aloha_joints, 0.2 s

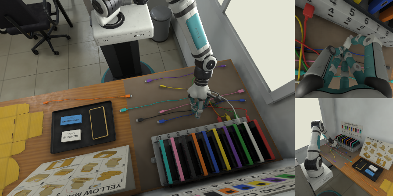R joints -42 42 99 -62 33 -144, 611 339 863, 57 -14 -81, -47 -86 -19, 0, tips 0 -11 147, 41 -13 146, 6 -5 147, 1 6 149, -7 -2 151. Torso joints 654. Base. Camera 803 66 1599, -38 6 -92, 20 98 -2
[-0.740, 0.733, 1.726, -1.087, 0.580, -2.505, 0.00, 0.000, -0.011, 0.147, 0.041, -0.013, 0.146, 0.006, -0.005, 0.147, 0.001, 0.006, 0.149, -0.007, -0.002, 0.151, 0.654, 0.000, 0.000, 0.000]

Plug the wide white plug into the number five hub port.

[-0.724, 0.760, 1.731, -1.233, 0.508, -2.505, 0.00, 0.000, -0.003, 0.143, 0.036, -0.012, 0.145, -0.005, -0.006, 0.143, 0.005, -0.006, 0.143, 0.007, 0.002, 0.144, 0.654, 0.000, 0.000, 0.000]
